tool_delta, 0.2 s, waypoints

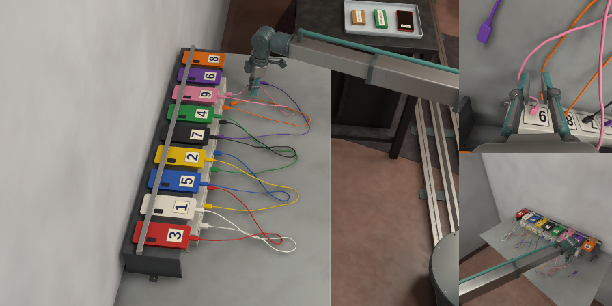R 87 1392 1548, -14 99 -4, 25 -1 -97, 19. Base. Camera 1434, 0 75 66, 100 0 0

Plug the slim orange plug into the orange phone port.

R488509482495493481507 B500500500
